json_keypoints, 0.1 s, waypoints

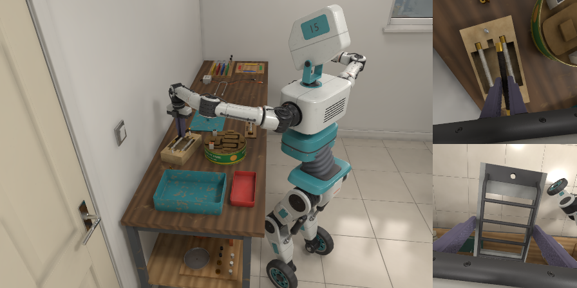R 418 -523 158, 0 0 -100, -58 81 0, 120. L 566 407 128, 0 0 -100, -95 -31 0, 13. Base. Camera -679 1252 1025, 63 -55 -54, -67 -74 -3
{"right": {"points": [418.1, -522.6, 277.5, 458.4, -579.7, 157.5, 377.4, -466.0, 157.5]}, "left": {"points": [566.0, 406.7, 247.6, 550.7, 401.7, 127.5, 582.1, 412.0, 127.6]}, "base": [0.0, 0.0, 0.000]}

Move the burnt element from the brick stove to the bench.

{"right": {"points": [417.6, -522.2, 279.3, 455.2, -575.3, 159.4, 380.1, -469.7, 159.1]}, "left": {"points": [473.1, 437.2, 254.2, 459.6, 439.3, 134.2, 487.3, 434.6, 134.2]}, "base": [0.2, -0.1, -0.001]}
